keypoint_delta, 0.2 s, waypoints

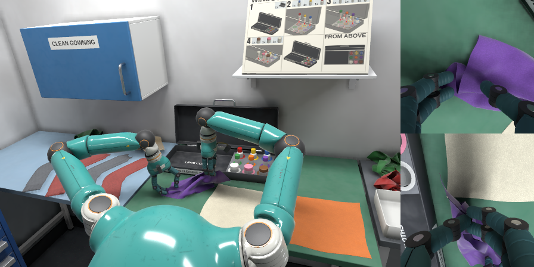R -4 606 963, 2 100 9, -34 9 -94, 0, tips 0 -4 142, 12 7 145, -12 6 144. L -178 671 970, 26 96 6, 93 -26 24, 34, tips 0 26 145, 12 -26 147, -12 -25 146. Base. Camera 698, -3 42 91, 100 8 0

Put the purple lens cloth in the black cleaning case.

R500500500500501500500501500t500513493i500488495m500491496 L500505500504498502496500499t500501500i500500500m500499500 B500500500
